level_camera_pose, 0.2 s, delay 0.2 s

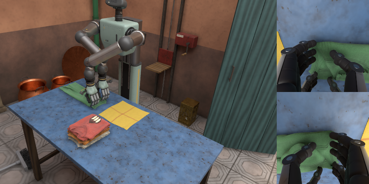R -230 881 1476, -3 100 -7, 76 -2 -65, 31, tips 0 -25 144, 23 24 146, 0 24 146, -23 24 146. L -292 881 1391, 2 100 -1, -76 2 64, 32, tips 0 26 145, 23 -24 147, 0 -24 146, -23 -24 146. Base. Camera 1716, 3 48 87, 100 -6 0
R443720619497600493576498435031t500500500i500500500m500500500r500500500 L427720598502600499424502564032t500500500i500500500m500500500r500500500 B500500500

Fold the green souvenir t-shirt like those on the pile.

R443723619497600493576498435031 L427723598502600499424502564031t500499500
